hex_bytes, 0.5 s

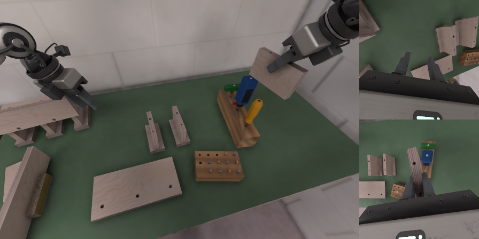R 248 212 357, -22 87 45, 90 0 45, 17. L -281 332 337, 25 96 10, 94 -22 -25, 42. Base. Head 0 50. Camera 536, 0 77 64, 100 0 0

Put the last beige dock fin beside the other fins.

A194A6C296C0809A35FFF8008008008008008009D6800800800800800
